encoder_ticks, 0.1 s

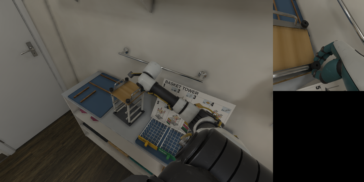R joints 7 49 104 26 -79 45, 460 -503 255, 1 1 -100, 83 -56 0, 17, tips 15 31 124, 24 64 125, 6 62 125, -10 42 57, -22 41 51. Torso joints 459. Base. Head -43 43. Camera 50 -63 786, 54 -50 -68, -68 -73 0
2125,2609,3236,2340,1149,2555,17,15,31,124,24,64,125,6,62,125,-10,42,57,-22,41,51,459,0,0,2048,1558,2537

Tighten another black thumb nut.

2208,2489,3196,2154,1007,2652,3,15,35,123,23,62,125,6,61,124,-10,42,57,-22,42,51,459,0,0,2048,1560,2535
